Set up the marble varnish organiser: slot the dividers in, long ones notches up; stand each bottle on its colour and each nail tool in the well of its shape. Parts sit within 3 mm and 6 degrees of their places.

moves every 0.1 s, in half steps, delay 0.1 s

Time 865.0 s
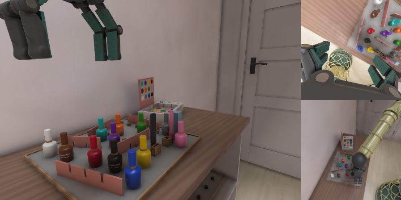C513 R474499311500600500544500590112e579399351

hold
R500496500
R497490505500500500460
R490506514500498500460
R481540525500496500460
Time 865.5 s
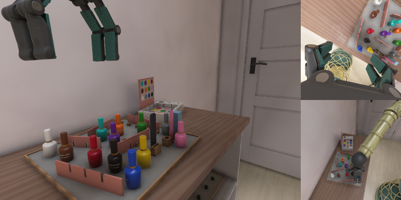C513 R473499312500600500543500590078e579399352

R475574536500496500460e463530521
R471590540500496500460e455538526
R471594540500496500468e453540525
R473596540500494500500e451542523
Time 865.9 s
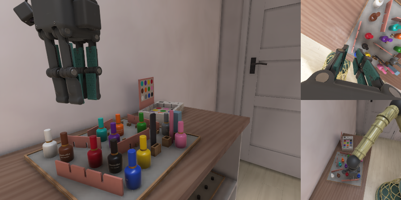C513 R468517320501600500541500591019e569407357

R476590534e456538518
R483576525502498502500e463532513
R490554514502498502500e475522508
R497534505
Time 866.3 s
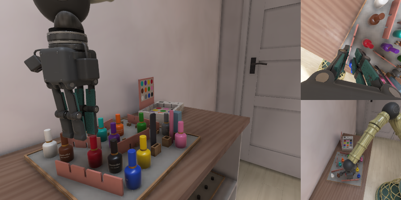C513 R464533326501600500538500592019e561414360

R500518500
hold
R500500500
hold
hold
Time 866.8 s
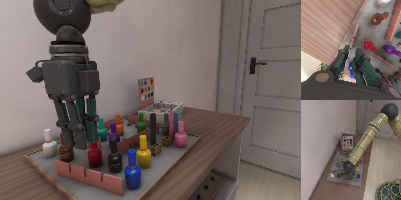C513 R464536326501600500538499592019e560415360

hold
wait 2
R502516498
R502534498
R500552498
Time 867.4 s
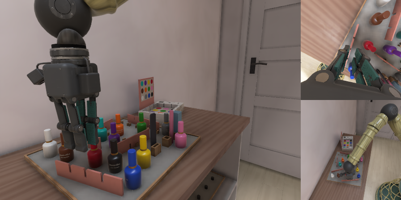C513 R464539326501600500538499592019e559415360

R500560498e473524506
R502560498e475524508
R500548500e478518503
R500534500e484512500
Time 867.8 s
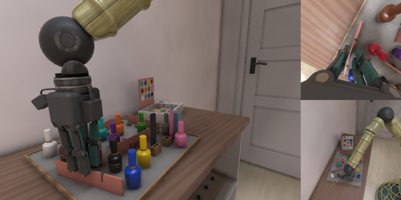C513 R464552326501600500538499592019e553420360

R500522498e490506499
Re496502499
R500502500
hold
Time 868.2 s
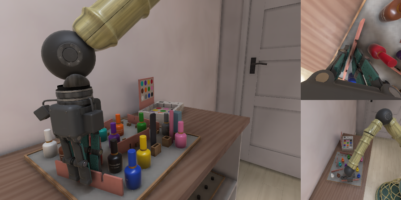C513 R464555326501600500538499592019e551421360

R500500500498500500482
hold
hold
R500498498
hold
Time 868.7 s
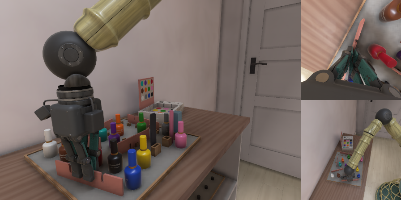C513 R464555326501600499538500592004e551422361

hold
hold
hold
R500486500
R500470500
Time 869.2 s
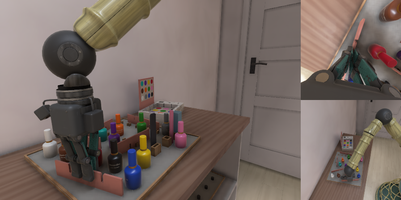C513 R464554326501600499538500592004e552421361

R500442502
R503418504502502500500
R506402511500506500500e553464503
R511398521500508500500e560470510
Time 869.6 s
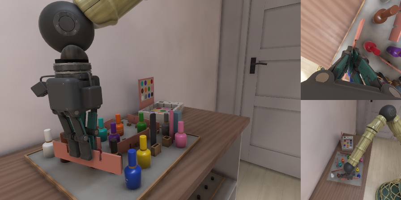C513 R464538327500600500540500592004e560414360

R515408534500512500500e562474512
R518422544500518500500e558476510
R524444553500522500500e555482515
R527466567500526498500e551490517
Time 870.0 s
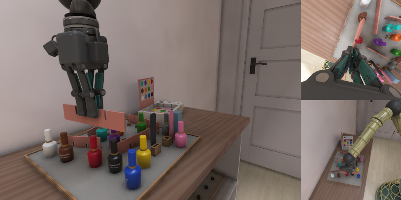C513 R469521336500600500551501586004e574409363

R534488582500532498500e549496521
R539500590500536500500e552500523
R541504593500538500500e552500523
R541506595500538500500e547502522
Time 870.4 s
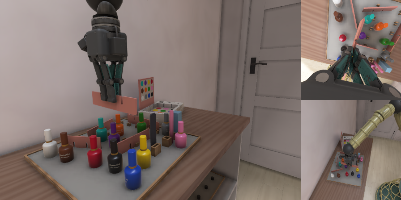C513 R477520355500600499571501570004e585409368

R542506597500538500500e547502522
R542508597500538498500e543504520
R542506597500538498500e541504517
R541506595500538498500e538506515
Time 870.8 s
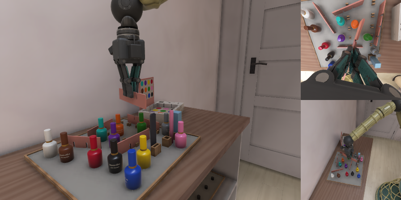C513 R486521376500600498588501547004e595411373

R541504595502538500500e536506515
R542504597502538500500e534506515
R541506595500538500500e528508514
R540506595500538498500e526510513
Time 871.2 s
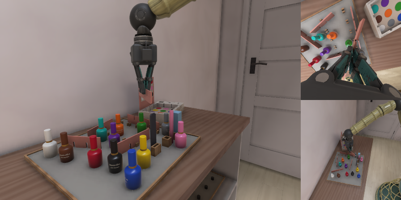C513 R497523400499600497599501516004e603413377

R540504597500540498500e522510513
R542504597500540498500e520510513
R542504597500538500500e518512514
R541506595502538500500e514514514
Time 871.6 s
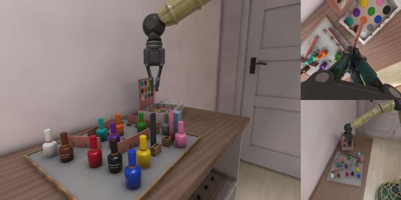C513 R505524418499600496600501490004e608416380

R541510593502538498500e510516515
R539516592500536498500e502518518
R534532582500532500500e497524521
R528548569500526500500e493528523
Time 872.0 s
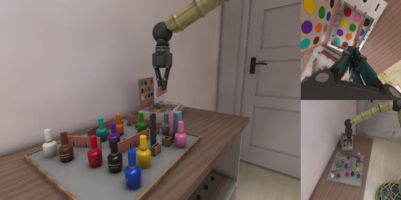C513 R514528438499600496593500464004e610420385

R518560542500518500500e489528520
R509560519502510500500e486522516
R503546506e488516512
R500528500e493510507
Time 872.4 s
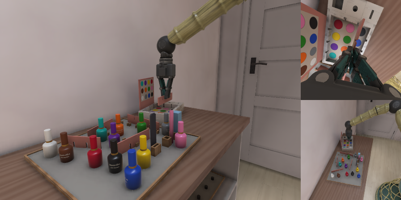C513 R517540444499600497590500456004e607425388

hold
R500502498
R500498498
hold
R500498498
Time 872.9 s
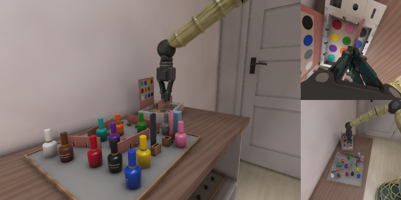C513 R517542444499600497590500456004e607426389

hold
R500496498
R499496496
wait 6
R498508500
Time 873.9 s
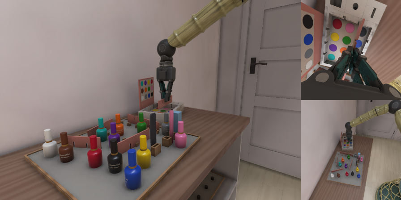C513 R517542444499600497590500456004e607426389

R496516503500500498500
R496516503
R498510500
R502504500
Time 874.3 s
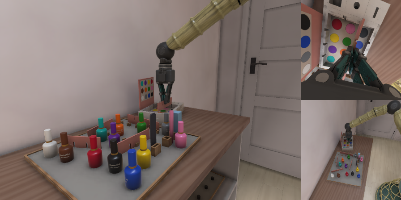C513 R516545445500600496590499456004e605427389

R502502500
R500502500
R500504498502500500500
R499504496504500497500
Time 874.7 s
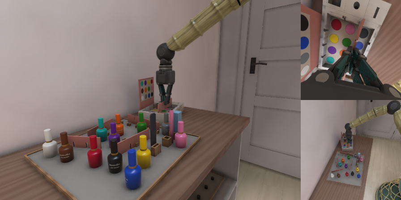C513 R517546445499600497590499456004e605427389

R499506496506500497500
R500510498
R500514498
R500516498
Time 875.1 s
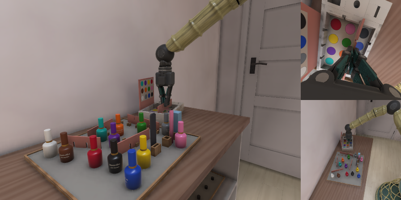C513 R517549445501600499590499456004e602427389

R500516498e501510508
R500510498
R500506500
R500502498
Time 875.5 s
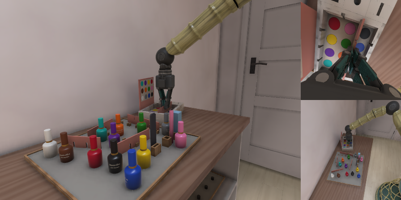C513 R517551445501600499590499456004e602428390

R500500498
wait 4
R500500500
hold
hold
R500500498500500500511
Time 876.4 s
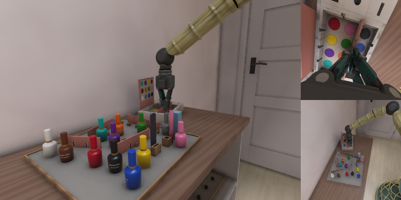C513 R517551445501600499590499456004e602428390

hold
hold
hold
hold
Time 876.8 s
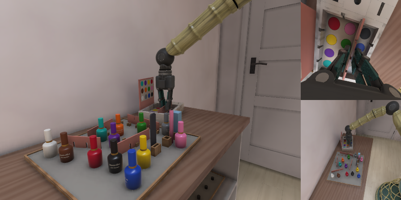C513 R517551445501600499590499456017e602428390

hold
R500488500
R500474498
R497460494500496500500
R494456489500490500503
R487464482500482500500
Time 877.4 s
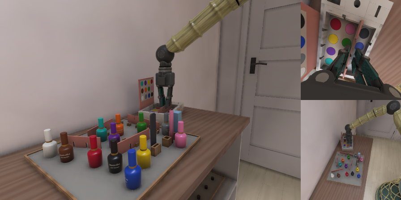C513 R516544444500600499591499459018e604425388

R480474472500474500500e508496497
R475482465500466500500e504500501
R475484463500464500500
R473484463500462500500
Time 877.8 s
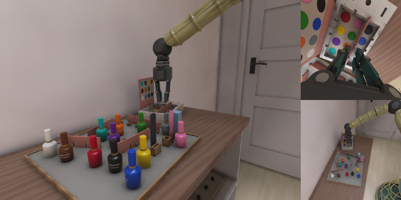C513 R512540438500600499597499478020e605424387

R473486463500462500500e498502500
R472486461500462500500e498504502
R472488461500464500500e498504502
R473488463500464500500e496502503
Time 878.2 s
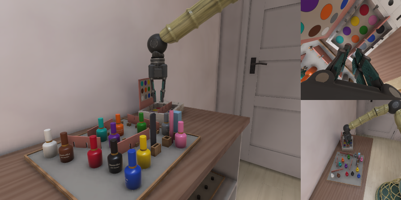C513 R506537430501600500600499506020e604425387

R473488463500462500500e496502501
R475486463500462500500e496502501
R475488463500464500500e494504501
R472488461500464500500
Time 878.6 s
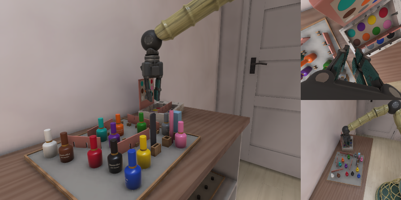C513 R500535423501600500594499533020e602425388

R472490461500462500500
R473490463500462500500
R475490463500464500500
R477494467500468500500e493508505
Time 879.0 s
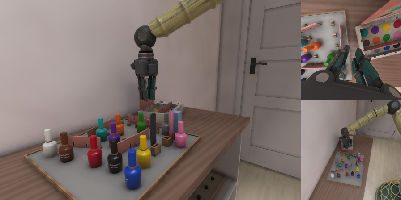C513 R494533415501600500581499558020e599425387

R478498471498472502500
R483506478498478502500
R490512483500484500500
R494516489
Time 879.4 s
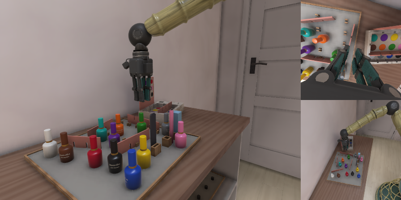C513 R490534409501600500568500574020e598427388

R497516494500498500500
R500510500
R500504500
hold
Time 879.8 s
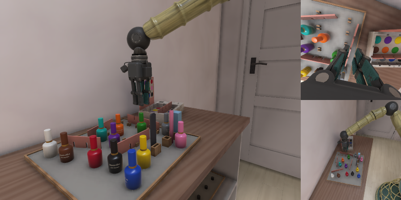C513 R489536409501600500567500574020e597428388

hold
hold
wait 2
R500514498
R500532498
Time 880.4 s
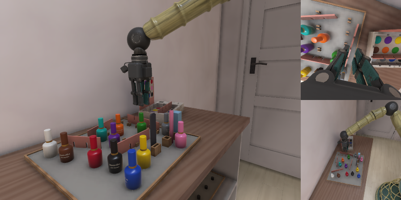C513 R489537409500600500567500574020e596428389

R498550498
R498560500e482524513
R500556500e486526514
R502546500
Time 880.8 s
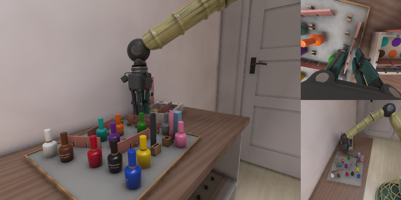C513 R489549409501600500567500574020e592432391

R500532498
R499522496
R500510498
hold
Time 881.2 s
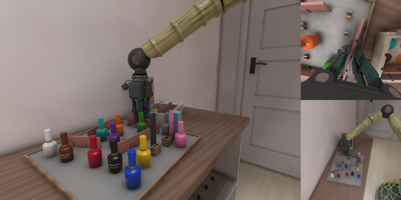C513 R489555409501600500567500574020e591434391

hold
R500498498500500500480
hold
hold
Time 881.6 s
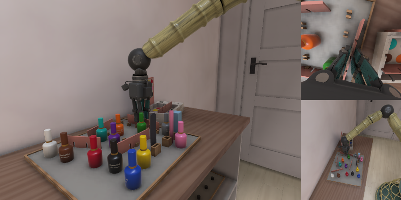C513 R489555409501600500567500574004e591434391

hold
hold
hold
R500486500
R502470500
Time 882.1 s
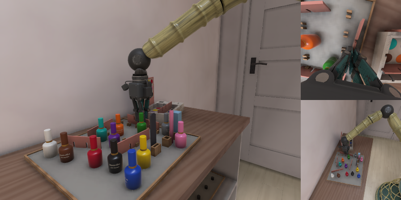C513 R489554409501600500567500574004e591434391

R508450501500504500500e523482495
R515440506500510500500e531478494
R526448511500518500500e535478493
R534462515500524498500e538482495
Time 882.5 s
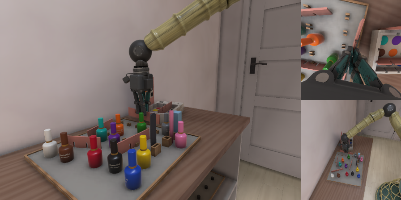C513 R491544410500600500571500571004e597429390

R537472521500528500500e536484495
R538478525498532500500e534486495
R536484527498534500500e528488496
R534488530500534498500e523490495
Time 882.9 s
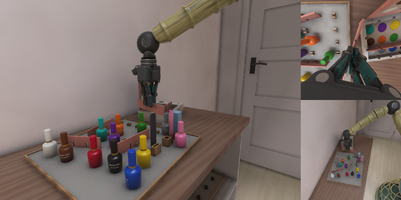C513 R500538414500600499585501553004e605426389

R531490532500534498500e520490495
R527494533500536500500e516492496
R523494535500538500500e510494497
R521496537500538498500
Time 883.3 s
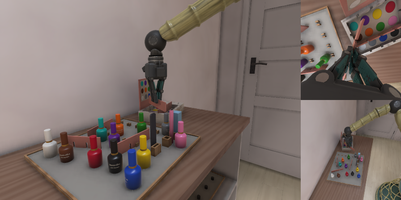C513 R507537423500600498597501526004e609425388

R516496542500538498500
R512496545500538500500
R506496546498538500500
R503496548500538500500e486506504
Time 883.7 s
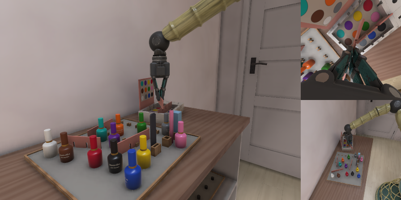C513 R510536431500600498600500501004e607424387

R497500549500538500500
R493502549500538500500
R490504546500534500500
R488508542500530500500
